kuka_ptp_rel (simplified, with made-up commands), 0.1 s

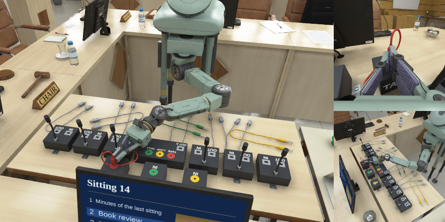R joints -43 95 86 94 148 29 -66, 986 -135 92, 90 -41 -16, -41 -91 3, 0. Torso joints 433. Base. Camera 1645 163 827, -79 -14 -60, -19 98 1

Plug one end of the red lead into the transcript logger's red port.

PTP_REL {A1 -0.16, A2 -0.03, A3 -0.07, A4 0.26, A5 0.04, A6 0.12, A7 -0.02}
GRIP(29.7)
